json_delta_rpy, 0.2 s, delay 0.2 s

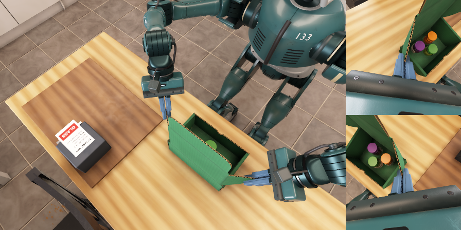R 585 -108 164, 33 37 -87, 74 -67 0, 2. L 586 180 153, 40 -49 -78, -78 -63 0, 2. Base. Camera 786 123 741, -32 -33 -89, -66 75 -4

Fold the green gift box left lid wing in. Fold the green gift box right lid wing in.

{"right": {"position": {"x": -4.6, "y": 7.4, "z": 0.0}, "rotation": {"roll": -0.1, "pitch": 0.0, "yaw": -8.5}, "grip": 0.00}, "left": {"position": {"x": -5.6, "y": -7.2, "z": 0.0}, "rotation": {"roll": 0.0, "pitch": 0.0, "yaw": 8.4}, "grip": 0.00}}
